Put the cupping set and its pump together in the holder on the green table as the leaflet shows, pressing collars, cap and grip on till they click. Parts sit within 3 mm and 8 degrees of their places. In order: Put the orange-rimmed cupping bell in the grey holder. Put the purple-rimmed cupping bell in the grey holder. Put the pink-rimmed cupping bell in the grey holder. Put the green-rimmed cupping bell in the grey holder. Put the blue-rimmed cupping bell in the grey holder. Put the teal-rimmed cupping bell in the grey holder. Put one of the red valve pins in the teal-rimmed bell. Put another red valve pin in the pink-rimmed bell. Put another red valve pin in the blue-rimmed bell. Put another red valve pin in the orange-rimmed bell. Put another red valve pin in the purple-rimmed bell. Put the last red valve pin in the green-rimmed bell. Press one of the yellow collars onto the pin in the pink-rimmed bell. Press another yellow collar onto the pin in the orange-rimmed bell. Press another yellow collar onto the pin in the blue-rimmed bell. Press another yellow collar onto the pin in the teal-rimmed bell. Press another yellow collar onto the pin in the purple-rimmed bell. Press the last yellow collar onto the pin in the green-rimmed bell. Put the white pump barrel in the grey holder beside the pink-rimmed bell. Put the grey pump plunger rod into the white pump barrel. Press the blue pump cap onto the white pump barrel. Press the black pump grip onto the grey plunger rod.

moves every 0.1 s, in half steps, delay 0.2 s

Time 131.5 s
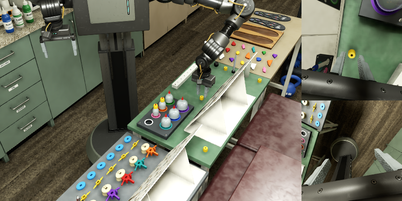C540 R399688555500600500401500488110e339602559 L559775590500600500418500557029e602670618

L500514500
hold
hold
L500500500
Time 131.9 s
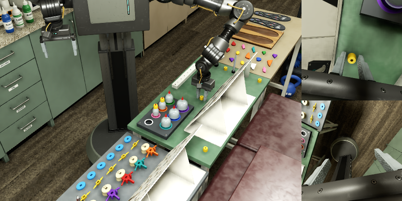C540 R399688555500600500401500488110e339602559 L559780590500600500418500557029e601673617

L500500500500500500480
hold
hold
hold
hold
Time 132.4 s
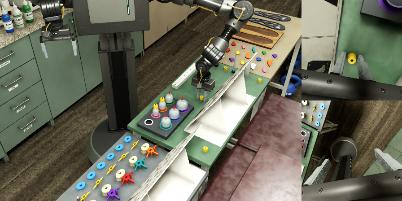C540 R399688555500600500401500488110e339602559 L559780590500600500418500557023e601673617

hold
L498486498
L497460496
L488430488500504500500
L474410474500510500500
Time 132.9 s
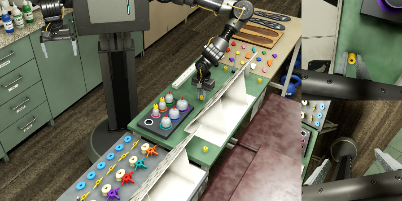C540 R399688555500600500401500488110e339602559 L559779590500600500418500557020e601673617

L456406454500518500500e489464445
L442416438502524500500
L427434424502528500500
L420450417502530500500e444472375
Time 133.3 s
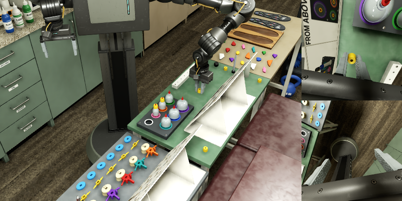C540 R399688555500600500401500488110e340602559 L554763585499600499422500563020e601667614

L416462414500532500500e433464373
L416470414500534500500e424456376
L414474414500534500500e417464388
L415478412500534500500e415472400
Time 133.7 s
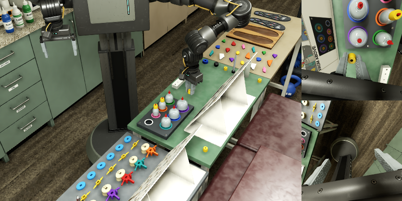C540 R399688555500600500401500488110e340602559 L539753569500600500437500577020e592661593

L425490425500528500500
L445508444500522500500
L466516467498512500500
L488512486498506500500
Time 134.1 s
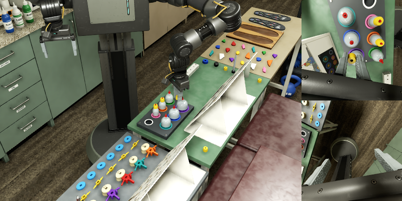C540 R399688555500600500401500488110e339603559 L524750554500600500454500589020e577656574

hold
hold
hold
L498516502
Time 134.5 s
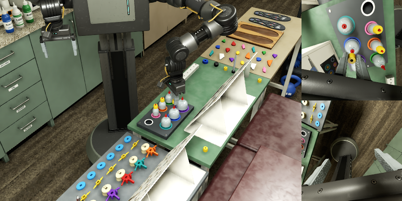C540 R399688555500600500401500488110e339602559 L521752551500600500457500590020e572657570

L498532502
L499538504
L500532502
L500530500
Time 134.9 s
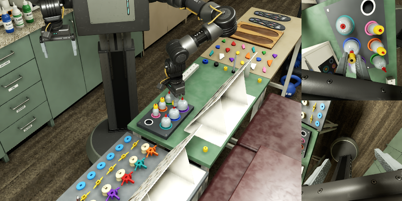C540 R399688555500600500401500488110e339603559 L521756552500600500457500590020e572659570

L500530500
L500528500
L500520500
L500512500
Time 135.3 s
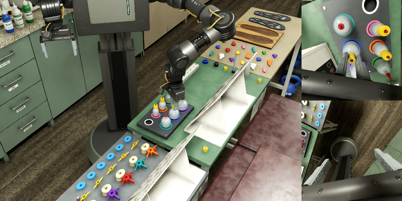C540 R399688555500600500401500488110e339603559 L521762552500600500457500590020e571664570

L500506500
L500496500
L500488500
L500486500
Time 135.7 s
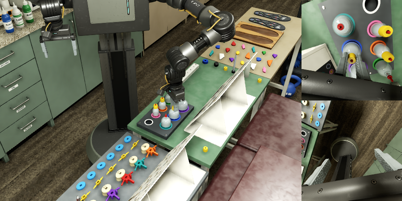C540 R399688555500600500401500488110e339603559 L521763552500600500457500590020e571665570

hold
hold
hold
hold
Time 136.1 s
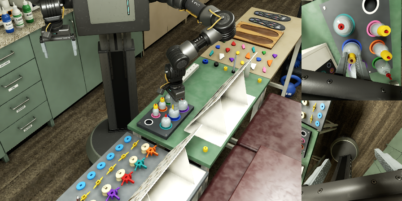C540 R399688555500600500401500488110e339603559 L521761552500600500457500590020e571664570

hold
L500504500
L500508500
L500510500
L500506500500500500514
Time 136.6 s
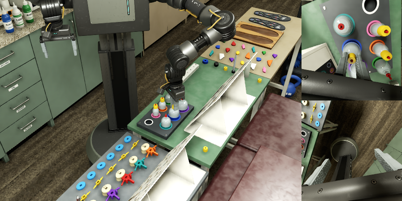C540 R399688555500600500401500488110e339603559 L521762552500600500457500590020e571664570

L500502500500500500513
hold
hold
L500496500
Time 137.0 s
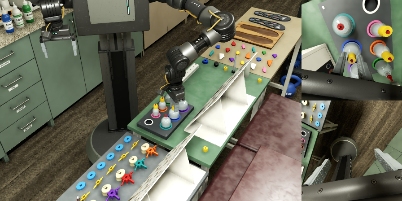C540 R399688555500600500401500488110e339603559 L521763552500600500457500590034e571665570

L500476500
L500454498500502500504
L500440488500510500500e499452494
L502442475502520498500
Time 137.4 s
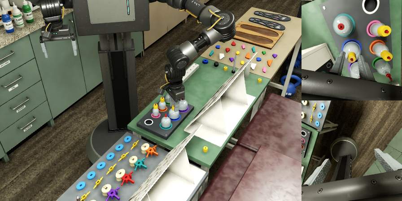C540 R399688555500600500401500488110e339603559 L521761552500600500457500590033e571665570

L506460463503530495500
L509482454503538495500
L510496450501542494500
L512500447501544494500
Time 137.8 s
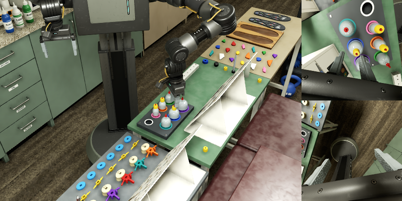C540 R399688555500600500401500488110e340602559 L522751546502600501474500596037e570656567

L510500448501544494500
L510500448501544494500
L508502446499544494500
L510502448499544494500
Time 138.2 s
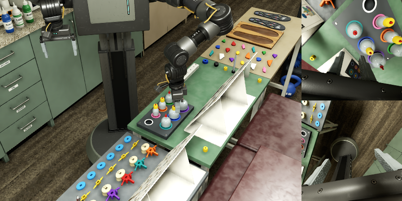C540 R399688555500600500401500488110e340602559 L524751536506600500502499600037e565654564

L510502446497542494500
L510500446497542494500
L511502444497544494500e473490482
L515506443497544494500e473490484
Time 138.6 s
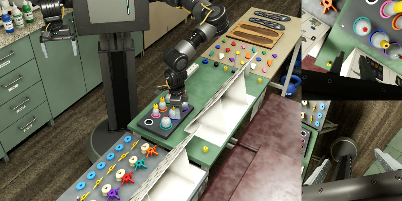C540 R399688555500600500401500488110e340602559 L525752527509600498527500596037e561653561

L523514442497540496500
L533522442497532496500
L543530451498520498500
L548534458
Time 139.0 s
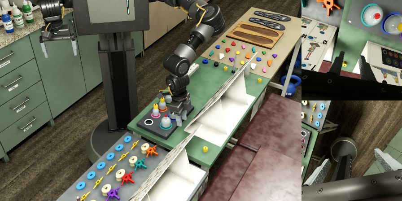C540 R399688555500600500401500488110e340602559 L528753516511599494551499586037e556652559

L549538466
L548538468
L548538468
L550538468
